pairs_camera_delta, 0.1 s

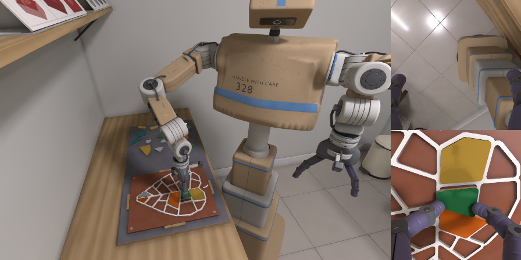R -49 253 880, 3 84 55, 25 52 -81, 35, tips 0 -23 146, 0 29 146. L 370 152 606, 3 84 55, -87 -25 42, 126, tips 0 75 146, 0 -74 147. Base. Camera 753, -3 -84 -55

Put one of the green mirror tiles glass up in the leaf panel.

R: position x=+0 y=+4 z=+1 rotation rx=-0.3 ry=+0.4 rz=+0.4 grip=-15 thumb thumb_x=+0 thumb_y=+12 thumb_z=-4 index index_x=+0 index_y=-17 index_z=-5 | L: position x=+0 y=+0 z=+0 rotation rx=-0.1 ry=+0.0 rz=+0.0 | base forward=+0 left=+0 turn_left=+0.0
